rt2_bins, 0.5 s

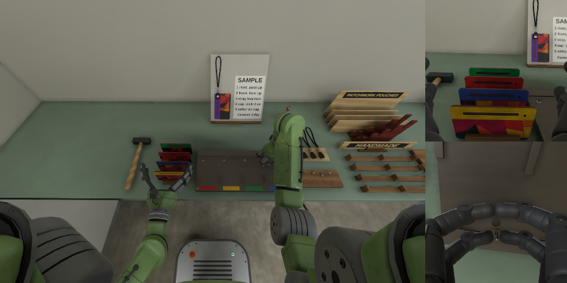R 475 -253 853, 0 0 -100, -19 98 0, 0, tips 18 -7 130, 18 6 129, -18 11 131, -18 -11 131. L 385 165 971, 100 0 0, 0 -100 0, 126, tips 18 84 140, 18 -83 141, -18 -83 141, -18 83 141. Base. Head 0 54. Camera 104 0 1529, 58 0 -81, 0 -100 0

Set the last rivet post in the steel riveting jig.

0 128 128 114 128 128 128 255 128 128 128 128 128 128 128 128 128 128 128 128 128 128 128 128 128 128 0 128 128 128 128 128 128 128 128 128 128 128 128 128 128 128 128 128
